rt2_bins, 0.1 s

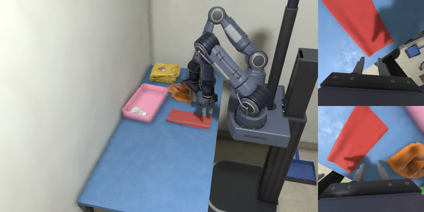R 402 -133 106, 0 1 -100, 66 -75 0, 38. L 292 -3 102, -5 3 -100, -68 -74 1, 38. Base. Camera 178 1335 1159, 24 -76 -60, -96 -27 -3

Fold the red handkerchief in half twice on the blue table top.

0 121 129 127 129 128 140 167 128 132 127 126 127 116 167 128 128 128
